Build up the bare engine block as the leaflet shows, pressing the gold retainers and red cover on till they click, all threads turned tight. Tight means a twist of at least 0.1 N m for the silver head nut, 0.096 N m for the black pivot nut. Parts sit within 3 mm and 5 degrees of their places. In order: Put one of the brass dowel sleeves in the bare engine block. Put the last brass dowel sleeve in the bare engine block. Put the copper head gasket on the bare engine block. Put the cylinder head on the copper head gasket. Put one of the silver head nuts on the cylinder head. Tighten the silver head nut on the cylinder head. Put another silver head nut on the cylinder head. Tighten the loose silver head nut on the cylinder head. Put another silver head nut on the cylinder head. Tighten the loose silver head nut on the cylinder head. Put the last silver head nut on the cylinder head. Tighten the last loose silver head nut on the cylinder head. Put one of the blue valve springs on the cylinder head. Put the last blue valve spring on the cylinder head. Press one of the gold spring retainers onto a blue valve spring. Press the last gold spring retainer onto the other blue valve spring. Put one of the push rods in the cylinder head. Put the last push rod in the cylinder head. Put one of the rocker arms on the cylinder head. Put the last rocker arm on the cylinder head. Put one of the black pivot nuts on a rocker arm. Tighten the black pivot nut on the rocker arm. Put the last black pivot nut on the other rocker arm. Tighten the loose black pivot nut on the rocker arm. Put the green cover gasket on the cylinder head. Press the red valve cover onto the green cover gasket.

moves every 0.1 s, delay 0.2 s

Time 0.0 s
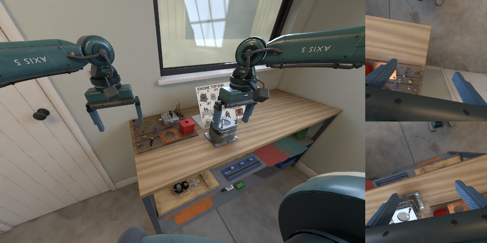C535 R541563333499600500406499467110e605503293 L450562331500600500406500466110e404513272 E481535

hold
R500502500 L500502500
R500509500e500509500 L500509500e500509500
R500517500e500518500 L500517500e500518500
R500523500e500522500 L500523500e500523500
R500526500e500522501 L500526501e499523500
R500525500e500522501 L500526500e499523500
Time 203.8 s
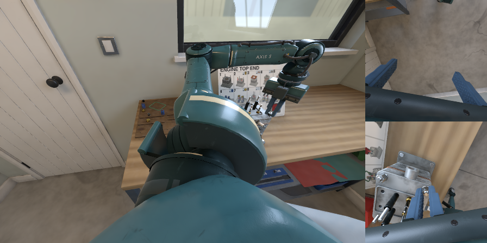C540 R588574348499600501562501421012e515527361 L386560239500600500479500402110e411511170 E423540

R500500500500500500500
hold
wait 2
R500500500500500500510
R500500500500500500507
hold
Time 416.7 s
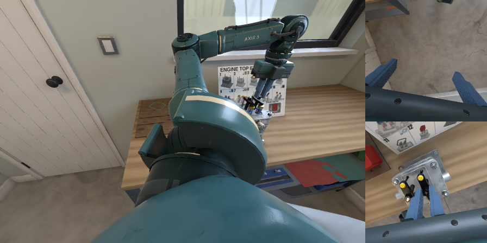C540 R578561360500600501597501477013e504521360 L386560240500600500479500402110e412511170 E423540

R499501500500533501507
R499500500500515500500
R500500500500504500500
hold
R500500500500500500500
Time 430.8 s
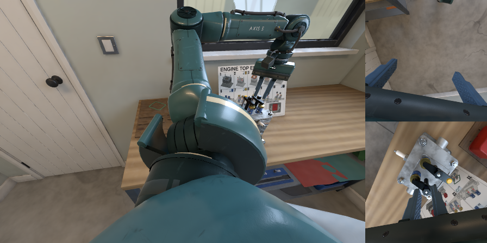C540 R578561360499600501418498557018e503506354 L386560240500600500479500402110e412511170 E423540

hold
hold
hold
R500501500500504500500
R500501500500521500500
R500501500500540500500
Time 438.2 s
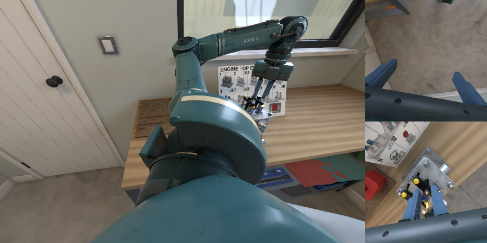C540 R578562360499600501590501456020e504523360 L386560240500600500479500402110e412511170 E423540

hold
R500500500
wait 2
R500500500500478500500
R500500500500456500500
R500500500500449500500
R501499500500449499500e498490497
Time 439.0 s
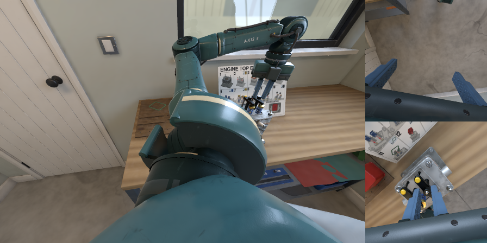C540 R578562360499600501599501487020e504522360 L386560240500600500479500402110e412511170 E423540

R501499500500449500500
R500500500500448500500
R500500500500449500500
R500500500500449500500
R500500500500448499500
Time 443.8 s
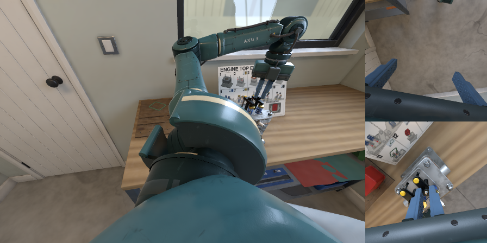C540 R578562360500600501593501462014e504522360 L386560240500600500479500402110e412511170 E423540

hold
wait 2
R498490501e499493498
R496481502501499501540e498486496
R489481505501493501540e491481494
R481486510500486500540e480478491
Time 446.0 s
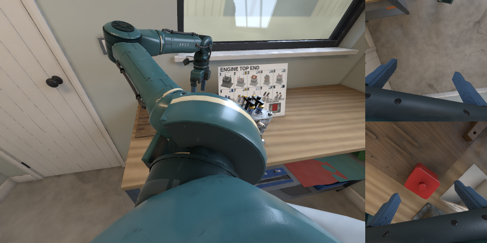C540 R516577393499600501539499592107e461515340 L386560240500600500479500402110e412511170 E423540

R458518523500469501500e495505498
R458518523501470500500e496506499
R458519523501470500500e497510501
R457519523500470500500e499513504
R458518523500470500500e501514506
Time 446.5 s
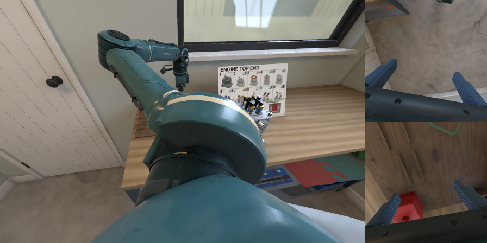C540 R492588405499600501481499598107e458519340 L386560239500600500479500402110e412511170 E423540

R458519523500469500500e504516508
R458519522500469500500
R461517520500472500500
R464516519500475501500
R472513515501481501500
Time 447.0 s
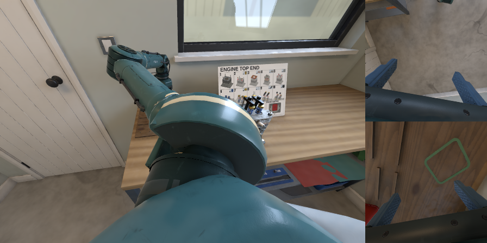C540 R469598417499600500430499571107e460529345 L386560239500600500479500402110e412511170 E423540

R481509510501486501500
R491504505500493500500
R498501502500498500500
hold
hold
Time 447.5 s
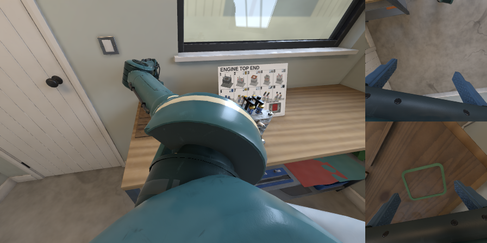C540 R458603423498600500413499550107e465536349 L386560239500600500479500402110e412511170 E423540

hold
R500502500
R500505500
R500506499
R501506499
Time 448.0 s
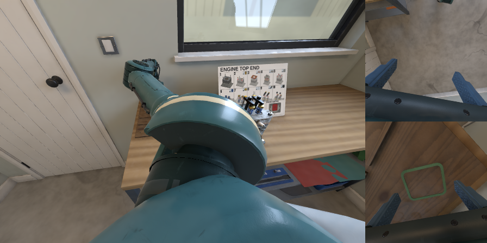C540 R458604423498600500413498550107e465537349 L386560240500600500479500402110e412511170 E423540

R501506499
R501506500
R500505500
R500505500
R500506499
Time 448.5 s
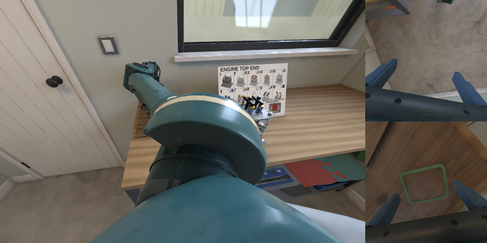C540 R458607423498600500413498550107e464538349 L386560240500600500479500402110e412511170 E423540

R500506500
R500506500
R500506500
R500505500
R500505500
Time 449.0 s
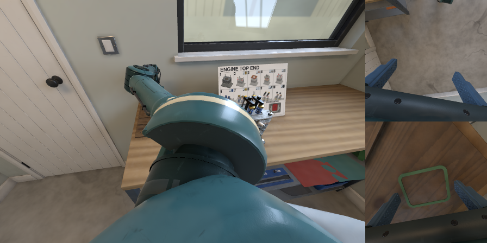C540 R458610423498600500413498550107e464540349 L386560240500600500479500402110e412511170 E423540

R500505500e503500502 Le500500499
R500503500
R500502500
R500502500
R500500500
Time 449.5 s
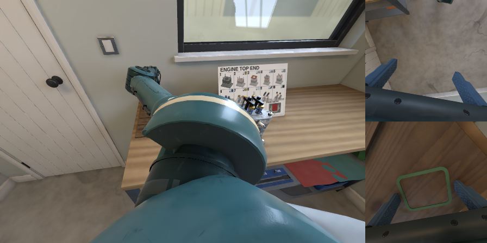C540 R458612423498600500413498550106e465541350 L386560239500600500479500402110e412511170 E423540

hold
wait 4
R500501500
R500501500500500500480
hold
hold
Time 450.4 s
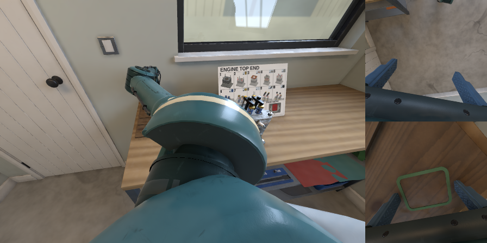C540 R458612423498600500413499550103e465541350 L386560240500600500479500402110e412511170 E423540

hold
R500502501
hold
hold
hold
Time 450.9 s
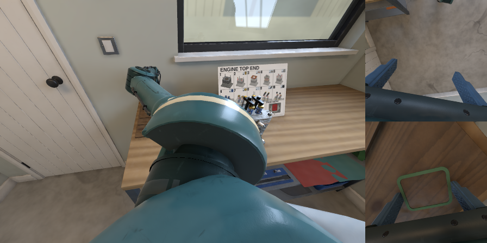C540 R458612423498600500413499550094e465541350 L386560240500600500479500402110e412511170 E423540

R500492500
R502481499
R510472495500502500500
R519469489500504500500
R530472484499507500500e490469487
R538477479499509499500e491470486
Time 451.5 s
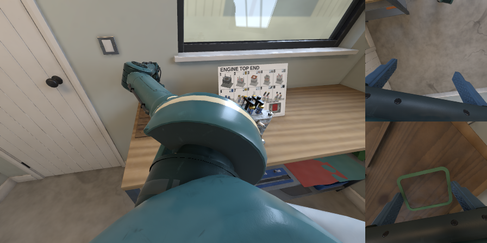C540 R463602420497600500415498552094e461532346 L386560239500600500479500402110e412511170 E423540

R541480477500509499500
R542480476500509500500
R542481477499510500500
R542481477499510500500e502481494
R542481476499509499500e504481495
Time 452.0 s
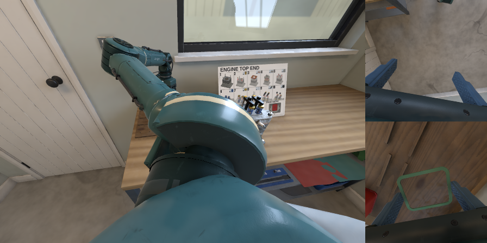C540 R482591410497600501424498565094e458518340 L386560240500600500479500402110e412511170 E423540

R542481476500509499500e505483496
R542481477500510500500e507485498
R541480477499510500500e509486500
R542480476499509500500e510487501
R541480477500509499500e511488502
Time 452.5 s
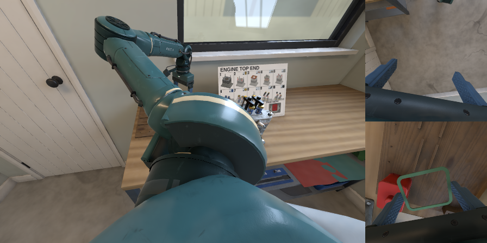C540 R505581397498600501437498578094e461509338 L386560240500600500479500402110e412511170 E423540

R540479478500509499500
R540478477499509500500
R540478477499509500500
R539478478500509500500
R540480477500509500500
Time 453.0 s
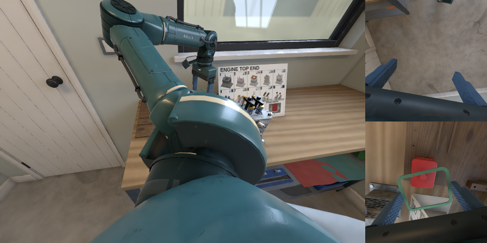C540 R527569384498600501451498587094e469503340 L386560240500600500479500402110e412511170 E423540

R541482477499510500500e523491507
R543485476499510499500
R543488475500510499500
R543492475500510500500
R543494476500510500500
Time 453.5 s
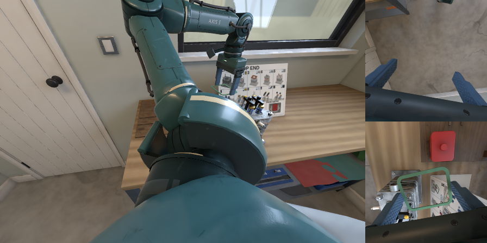C540 R550559372498600501468498595094e482499345 L386560239500600500479500402110e412511170 E423540

R541495478500509500500
R535497481500508499500
R523503487499505499500
R510509494e509500502
R503507498500501500500
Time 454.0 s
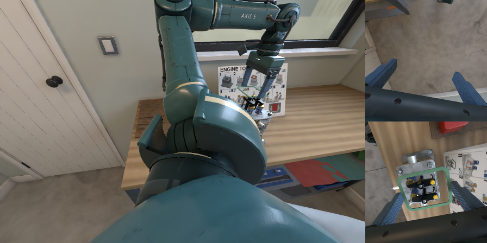C540 R571556360498600502484498599094e498500350 L386560240500600500479500402110e411511170 E423540

hold
hold
R500500500
R500502500
R500507500
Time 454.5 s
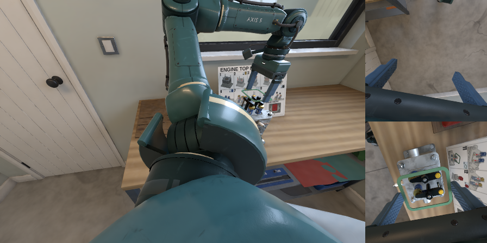C540 R573559359498600501485498599094e499499350 L386560239500600500479500402110e412511170 E423540

R501513500
R501519500
R500521500
R500520500
R500518500
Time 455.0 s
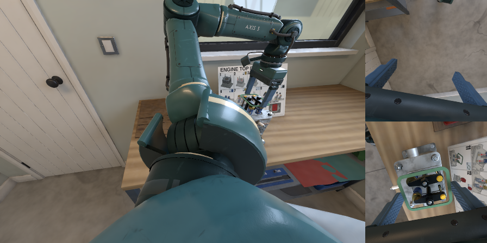C540 R573566359498600501485498599094e499501351 L386560239500600500479500402110e412511170 E423540

R500514500
R500509500
R500504500
hold
hold
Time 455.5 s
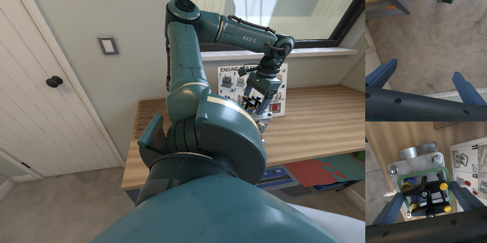C540 R573573359498600501485498599094e500503352 L386560239500600500479500402110e412511170 E423540

hold
R500502500
R500505500
R500505500
R500504500
R500503500
R500502500
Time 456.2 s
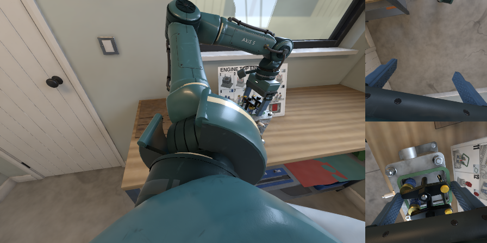C540 R573575359498600501485498599094e500503352 L386560239500600500479500402110e412511170 E423540

R500501500
R500501500
R500502500
R500503500
R500503500
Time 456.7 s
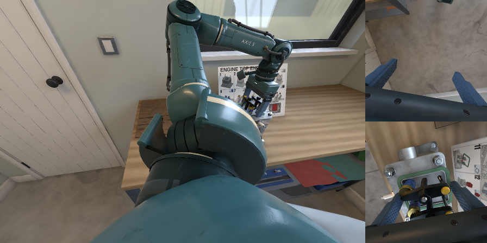C540 R573576359498600501485498599094e501504353 L386560240500600500479500402110e412511170 E423540

hold
hold
R500501500500500500510
R500501500500500500508
hold
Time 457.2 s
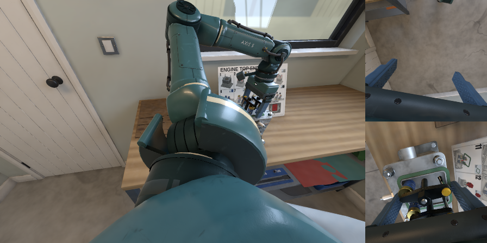C540 R573576359499600501485499599094e500504353 L386560240500600500479500402110e412511170 E423540

hold
hold
hold
R500490500
R498479501500500500485
R491469504
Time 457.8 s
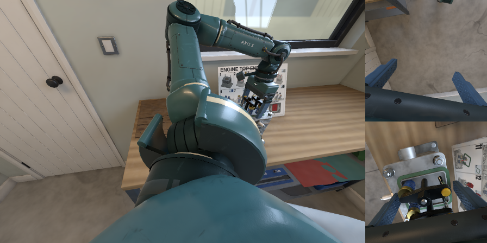C540 R573576359499600501486499599102e500504353 L386560239500600500479500402110e412511170 E423540

R483466508
R470474516500499500500e474490488
R460489521e468493487
R458508522500499501500
R461524521500498501500
